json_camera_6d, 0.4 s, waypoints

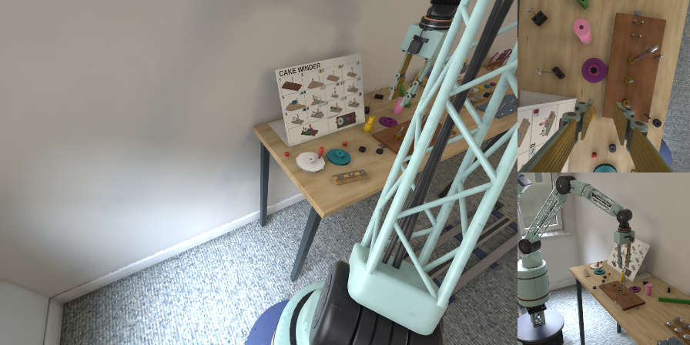R 566 -304 880, 1 68 73, 44 65 -62, 41. Base. Camera 608, 0 -68 -73
{"arm": {"position": [0.566, -0.304, 0.880], "rotation": [0.898, -0.330, 0.292, 0.441, 0.650, -0.619], "gripper": 0.041}, "base": [0.000, 0.000, 0.000]}

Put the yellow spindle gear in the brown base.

{"arm": {"position": [0.493, -0.270, 0.924], "rotation": [0.897, -0.324, 0.300, 0.441, 0.653, -0.615], "gripper": 0.041}, "base": [0.000, 0.000, 0.000]}
